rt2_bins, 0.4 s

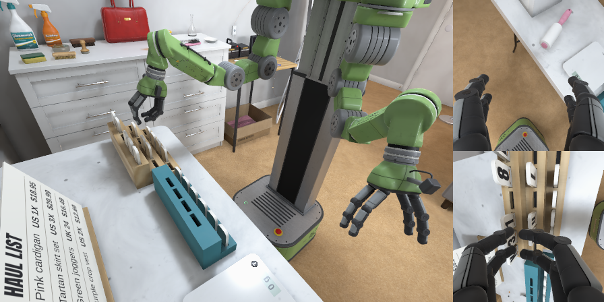R 618 -235 182, 32 -3 -95, -94 9 -33, 9, tips 18 -31 147, 18 -7 134, -18 -7 135, -18 -31 147. L 421 490 187, 37 31 -88, 74 -67 8, 126, tips 18 74 147, 18 -74 147, -18 -74 147, -18 74 147. Base. Camera 895 496 611, -54 -59 -60, -77 64 6

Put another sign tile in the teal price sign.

0 129 120 118 128 129 128 237 128 128 128 128 128 128 128 128 128 128 128 128 128 128 128 128 128 128 0 128 128 128 128 128 128 128 128 128 128 128 128 128 128 128
